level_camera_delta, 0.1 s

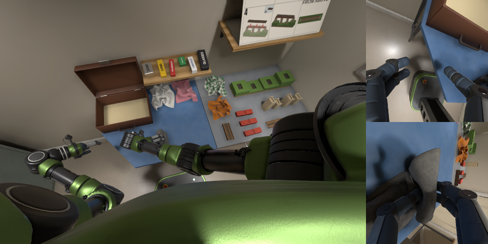R -128 892 281, 75 56 36, 50 -83 25, 8, tips 0 -12 144, 12 13 146, -12 13 146. L -497 817 218, 15 91 39, 87 -31 38, 60, tips 0 39 145, 12 -38 147, -12 -38 146. Base. Camera 939, 0 91 41, 100 0 0

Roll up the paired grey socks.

R500500500500500501492t500505498i500495498m500494498 L500500500500500500501t500500500i500500500m500500500
